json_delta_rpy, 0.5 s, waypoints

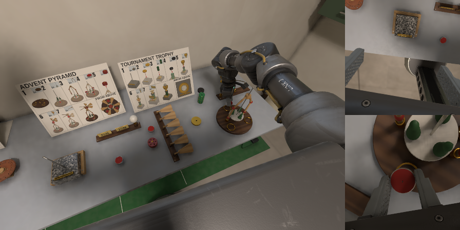R 556 -513 840, -24 -25 -94, -73 68 1, 36. L 471 422 1250, 0 0 -100, 0 -100 0, 110. Base. Head -17 54. Camera 120 -23 1491, 56 -17 -81, -30 -96 0

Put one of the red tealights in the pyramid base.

{"right": {"position": {"x": -0.5, "y": -1.3, "z": -11.8}, "rotation": {"roll": -0.1, "pitch": -0.1, "yaw": 0.0}, "grip": 0.00}, "left": {"position": {"x": 0.0, "y": 1.3, "z": -0.2}}, "base": {"forward": 0.1, "left": 0.0, "turn_left": -0.1}, "head": {"pan": 0.2, "tilt": -0.1}}
